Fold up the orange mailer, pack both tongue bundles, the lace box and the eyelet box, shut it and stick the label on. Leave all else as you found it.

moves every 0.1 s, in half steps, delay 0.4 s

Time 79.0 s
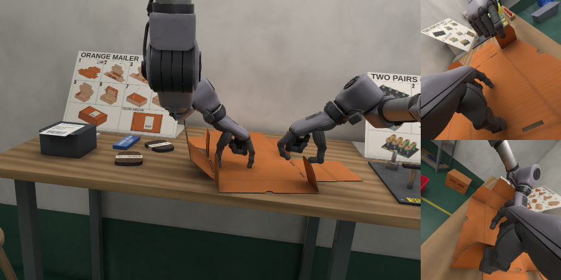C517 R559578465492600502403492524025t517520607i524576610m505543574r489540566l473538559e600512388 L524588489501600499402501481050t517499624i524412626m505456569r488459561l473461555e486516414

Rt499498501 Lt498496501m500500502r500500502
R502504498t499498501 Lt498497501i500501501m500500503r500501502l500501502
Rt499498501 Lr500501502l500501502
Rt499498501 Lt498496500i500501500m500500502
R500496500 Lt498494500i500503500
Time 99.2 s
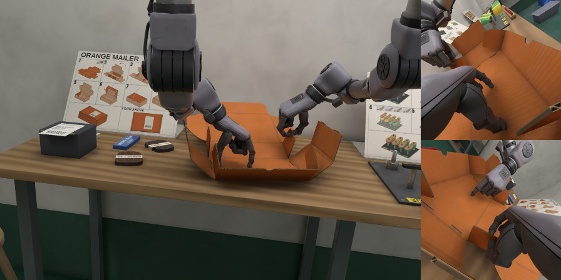C517 R567574516497598522401500489000t514538608i521551610m505545563r488543556l472540551e604512434 L524588489501600499402501481050t518499624i524412626m505457571r489459563l473462556e486515414

R503536454 Lt498496501i500501501
R502534466
R499530478 Lt497497500m500500501r500500501l500500501
R498526486 Lt498496500
Lt498494500i500502500
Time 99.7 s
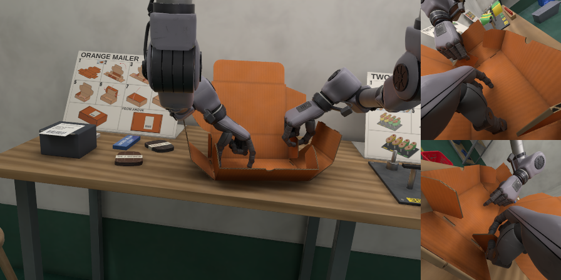C517 R569579502498598521401500489000t514537608i521551610m505545563r488543556l472541551e606514422 L524588489501600500402501481050t518499624i524412625m505457570r489459562l473462556e486515414

Lt498495501i500501500m500500499
Rt503515493i499487491 Lt498496501
Li500500501m500499500
L495514489t497497501m500500501
L495492489t497500501i500496501m500500502r500500501l500500501
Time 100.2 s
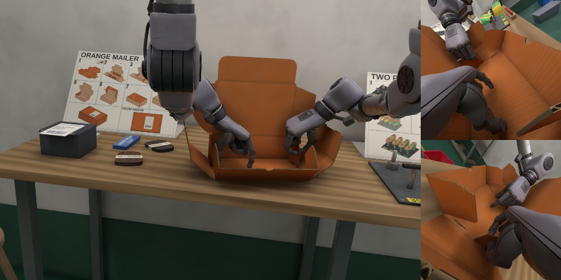C517 R569583499497598522401500488000t514536608i521550609m505546560r488543556l472541551e605515420 L524588489501600500402501481050t518500624i524412625m505457571r489459563l473462557e486515414

L497468492t498505500i501493500m500500503r500500503l500500502
L498444498t500507499i501492499m500500503
L498438498t500498499i500503499
R501516494 L495438491t500492497i499510495
L486438478t500488492i499513491
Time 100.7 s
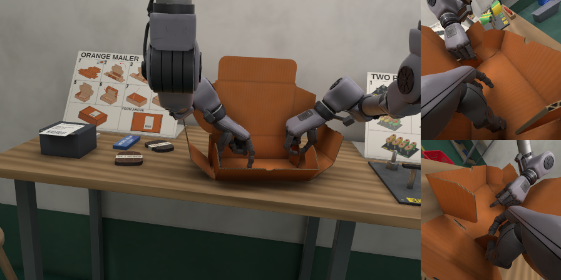C517 R569583499497598522401500489000t514536608i521549609m505546560r488543556l472541551e605515420 L523586488500600500402500481051t515499625i524409626m505456571r489459564l473462558e486516412

L474438461500496498500t500489488i499510487
L461450437501490494500t500490487i499509489
L449470418501486492500t500491492i500504495
L451498420501486494500t500496500i500503499r500500499
L466530446500490496500t500501499i500499499r500501500
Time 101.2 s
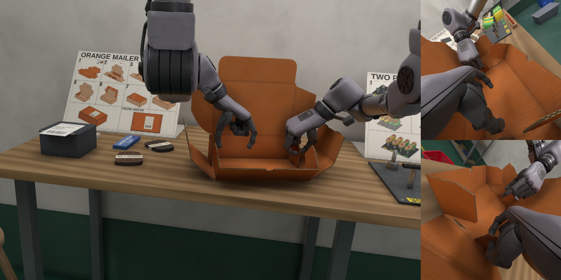C517 R569583499497598522401500489000t514536608i521549609m505546560r488543556l472541551e605515420 L522570486500600501402500481040t516492620i524418619m505456574r489459566l473462559e483515405

L485548476t500499498i500503498
R501514494 L493554489498498498500t500495497i499506498
L498540496t500491499i499509500
L500520498t500489500i499507500
Li500505500
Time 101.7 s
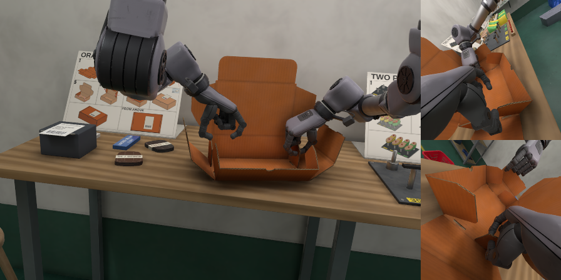C517 R569583499497598522401500489000t514536608i521549610m505546560r488543556l472541551e605515420 L511568470505600502404505471029t515484610i524424610m505456574r489460566l473462559e472512388

Lt500502500i500501500
Lt500502499i499505498m500500499r500499499l500500499
Lt500504500i500503500m500500501r500499500l500501501
Lt500498500i500504500
Lt500496500i500504501m500500501r500500501
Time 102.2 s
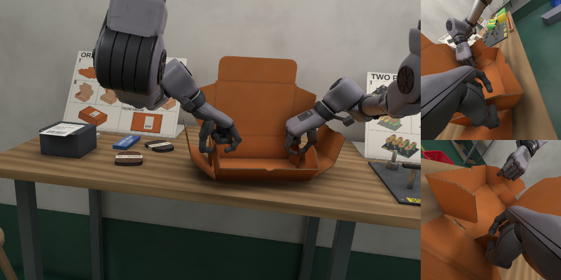C517 R569583499497598522401500489000t514536608i521549610m505546561r488543556l472541551e605515420 L511574469505600501405506471012t516472609i523434610m505456574r489460566l473462559e472512388

Lt500495500i500504501
Lt500496500i500505500
Lt500496500i500505500
Li500505500
Lt500496500i500505500
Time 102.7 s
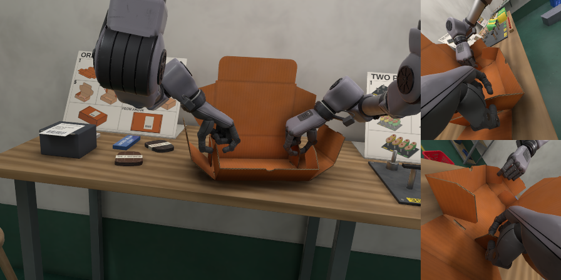C517 R569583499497598522401500489000t514536608i521549610m505546561r488543556l472541551e605515420 L511574469505600501405506471010t516472608i522439609m505456575r489460566l473463560e472512388

Lt500496500i500505500
Lt500496500i500504500
Lt500496500i500503500
Lt500495500
Lt501497498i500504497m500500499r500500499l500500499
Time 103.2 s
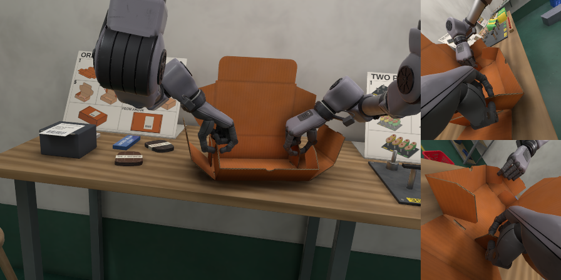C517 R569583499497598522401500489000t514536608i521549610m505546561r488543556l472541551e605515420 L511574469505600501405506471001t516467609i521447610m505456575r489460566l473463560e472512388

Lt501492495i499509493m500500497r500500497l500500498
Lt502487492i499514490l500500497
Lm500500497r500500497
Lt502486493i499514491m500500497r500500497l500500497
Lm500500497
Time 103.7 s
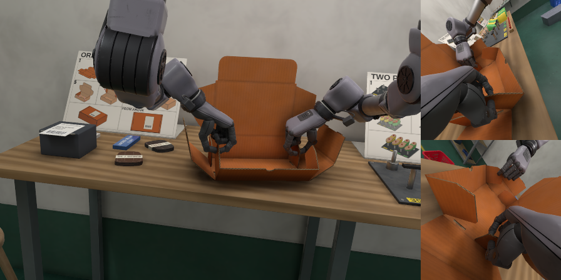C517 R569583499497598522401500489000t514536608i521549610m505546561r488543556l472541551e605515420 L511574469505600501405506471000t516463608i521450609m505456573r489460565l473463559e472512388

Lm500500497r500500497l500500498
Lt502485492i499513490m500500497l500500498
L500504504m500500497r500499497l500499498
L499508510
L495514522m500500497r500499498l500499498
L494520532500500498500
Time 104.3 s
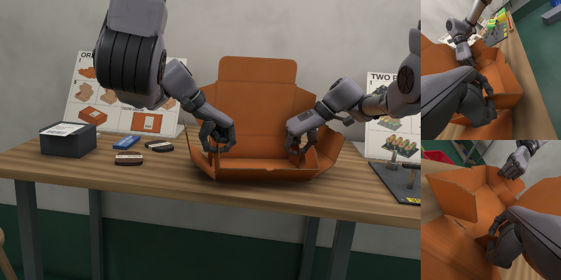C517 R569583499497598522401500489000t514536608i521549610m505546561r488543556l472541551e605515420 L511574469505600501405506471000t515463608i521451610m505456568r489460560l473463554e472512388

L494526536501500494500t503486492m500499498r500499498l500499499
L494524532499500490500
L493524525495500487500
L493524523496500485500m500499499r500499500l500499499
L493526521497500488500
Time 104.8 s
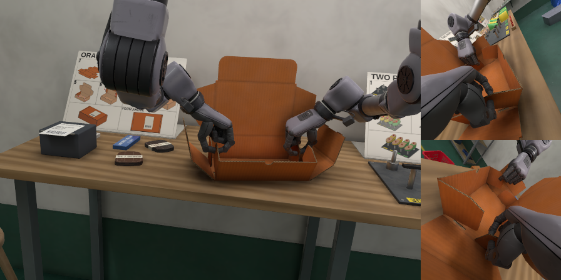C517 R569583499498598522401500489000t514536608i521549610m505546560r488543556l472541551e605515420 L510578476508600502405508471000t514463608i521451609m505456564r488458557l473461552e472513395

L496528514
L497524506
hold
hold
R500508496
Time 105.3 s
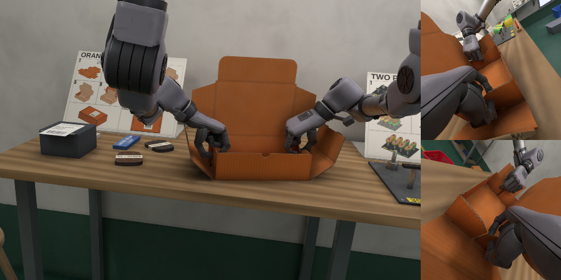C517 R569583499498598522401500489000t514536608i521549610m505546561r488543556l472541551e605515420 L510583482518598498406516470000t515463607i521451609m505455563r488457556l472460551e471514405

R500504498500500500500t503512495i499490493m500499502
R500502498t501504498i500496497m500500501
Rt500499500i500501500
hold
Rt500499500i500501500
Rt500499500i500501500
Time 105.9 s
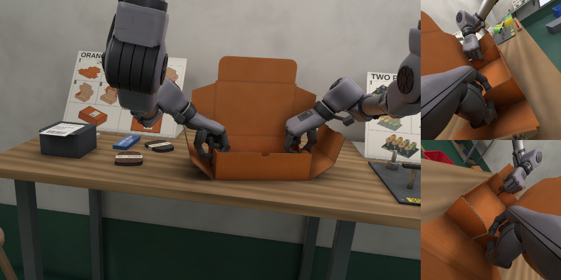C517 R569583499498597522401500489000t514536608i521549610m505546561r488543556l472541551e605515420 L510583482517598499406517471000t515463607i521450609m505455563r488457556l472460551e471515405

Rt500496500i500504500m500500501r500499501l500500501
Rt501492500i501509500m500500504r500498504l500499503
Rt501490501i501513500m500499507r500498506l501498505
Rt501490500i501513500m500498510r500498506l501498506
Rt501492501i501510500m500498514r500499506
Rt501497500m500499511l500499503
R500504500m500500511r500500503
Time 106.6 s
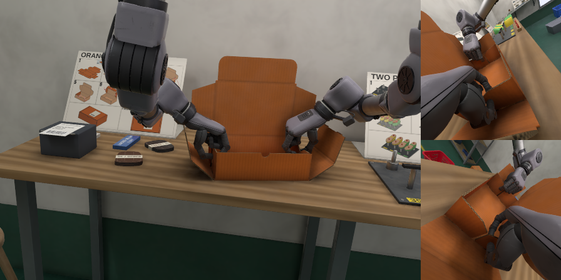C517 R569582499497598522401500489010t515527608i522559610m505546563r488541559l472539554e605515420 L510583482517598499406517471000t515463607i521450609m505455563r488457556l472460551e471514405

R500480496t500497500i500504500m500501512
R499450490496500500500t500498500i500502500m500501512l500500501
R502420480489500505500t500495500i501505500m500502507
R507404471482498512500t500495501i501505500m500501498
R518404468476498513500t500497500m500500495
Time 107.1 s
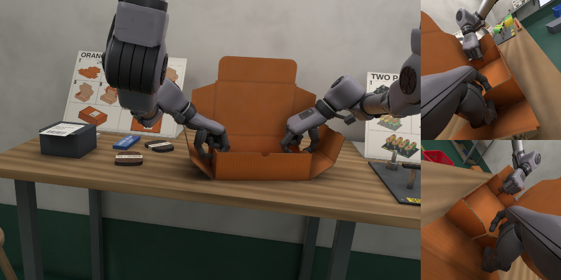C517 R569580498497598522401500489021t516521609i523570610m505542574r489540566l473538559e606515419 L510583482518598499406517471000t515463607i521450609m505455563r488457556l472460551e471515405

R528414471476498513500m500500495
R556438486481498512500
R583464500487498509500m500500499
R599480512489498505500
R599490514491498505500
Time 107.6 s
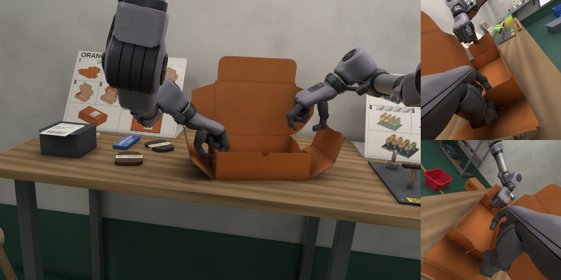C517 R572557491489599508401490488030t516515609i524576610m505543575r489540566l473538560e615513417 L509583482518598499406517471000t515463607i521450609m505455563r488457556l472460551e471515405

R585492514494500503500
R567494510496500502500
R536498506
hold
R500500500500500500500
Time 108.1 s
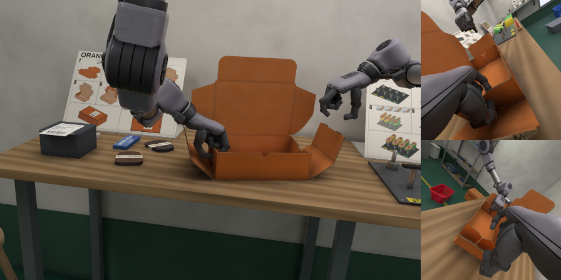C517 R595551492483599499402483488030t516516609i524576610m505543574r489540566l473538560e634506422 L510583482518598500406517471000t515463607i521450609m505455563r488457556l472460551e471515405

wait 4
R498502498
hold
R498502500
hold
hold
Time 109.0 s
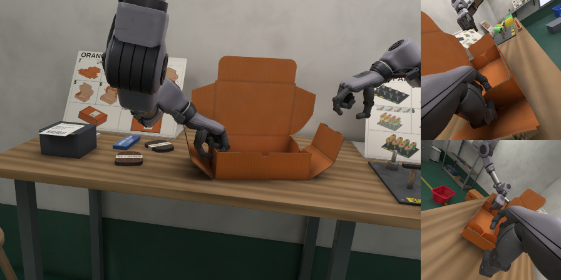C517 R599551493483598498402483488030t516516609i524576610m505543574r489540566l473538560e637505423 L510583482517598500406517471000t515463607i521450609m505455563r488457556l472460551e471515405

hold
Ri500501501
Rt500496507i500507509m500501511
Rt499487514i501518515m500510532
Rt500477513i502523512m500539546
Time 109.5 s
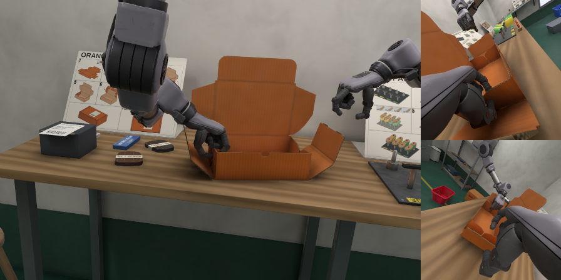C517 R599551493483598498402483488030t516516609i524577610m505543574r489540566l473538560e636505423 L509583482517598500406517471000t515463607i521450609m505455563r488457556l472460551e471515405

Rt500477507i502517505m500559537
Rm500544519
Ri500504499m500525502
Rm500511499
hold
Ri500501500m500504500
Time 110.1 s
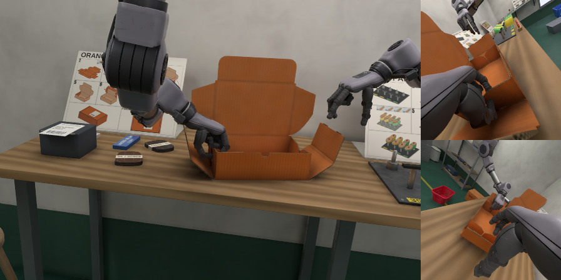C517 R599551493483598498402483488095t515489623i526603625m505595626r489540566l473538560e636505423 L509583482517598500406517471000t515463607i521450609m505455563r488457556l472460551e471515405

hold
hold
hold
hold
hold
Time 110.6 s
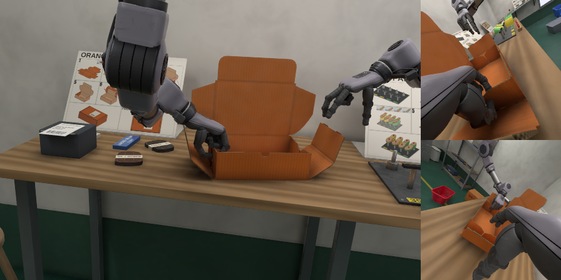C517 R599551493483598498402483488096t515488623i526606624m505606625r489540566l473538560e636505423 L509583482517598500406517471000t515463607i521450609m505455563r488457556l472460551e471515405

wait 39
R528512505t500507501i500498500m500497500 Lt503485493i499515489
R553526510t500510501i499495501m500494500 Lt503484493
R559542513t500512501i499492501m500491500 Li499516489
R547562510500500502500t500511500i499491500m500490500 Lt503484492
R524584505500500504500t500511500i499490500m500489500
R500590500499500506500t500511500i499490500m500489500
R478570495498500514500t500508500i499490500m500489500
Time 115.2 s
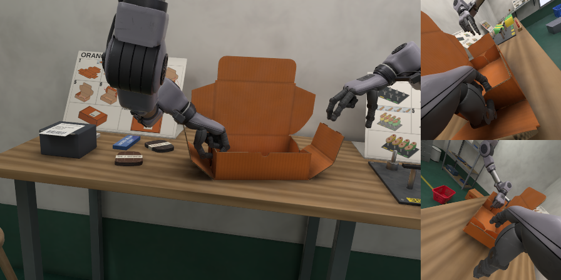C517 R606555494483598498402482488091t515496624i526602625m505602625r489540566l473538560e639503425 L509583482517598500406517471000t515463607i521450609m505455563r488457556l472460551e471515405

R466540494497500522500t500507500i499489500m500489500
R459514493497500530500t500506500i500499500m500499500
R453500492496500534500t500515499i500496500m500496500r500500498l500500498
R447498490494500534500t499500500m500498500r500500501l500499500
R439498491494500534500t500503500i500495500m500495500r500500499l500500499
